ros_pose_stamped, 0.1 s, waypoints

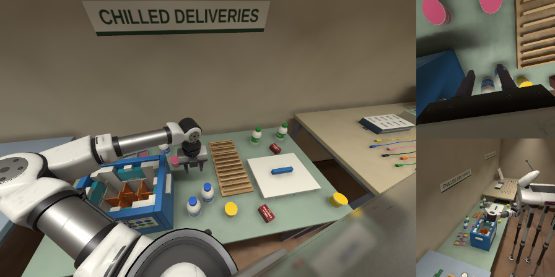R 585 -109 142, 0 0 -100, -22 -97 0, 50. Base. Camera 246 -32 660, 66 -28 -70, -39 -92 0
pose: {position: {x: 0.5852, y: -0.1085, z: 0.1418}, orientation: {x: -0.994, y: 0.112, z: 0.002, w: 0.002}}
gripper: {position: 0.0499}
base: {forward: 0.0000, left: 0.0000, turn_left: 0.000}

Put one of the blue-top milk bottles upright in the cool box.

pose: {position: {x: 0.5787, y: -0.1112, z: 0.1468}, orientation: {x: -0.994, y: 0.112, z: 0.002, w: 0.002}}
base: {forward: -0.0006, left: 0.0000, turn_left: 0.000}
